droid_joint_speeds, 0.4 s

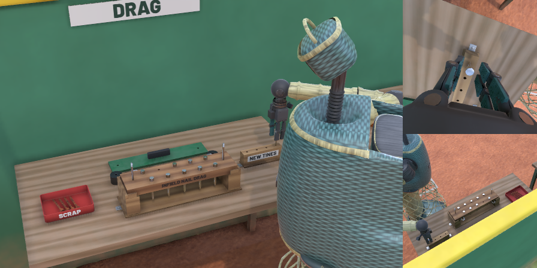R joints 110 125 67 129 -102 -92 -33, 301 -655 892, 0 0 -100, -62 78 0, 36. Torso joints 669. Camera 27 1431 2116, 25 -82 -51, -96 -29 0

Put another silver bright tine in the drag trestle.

[0.00, 0.00, 0.00, 0.00, 0.00, 0.00, 0.00, 1.00, 0.000]
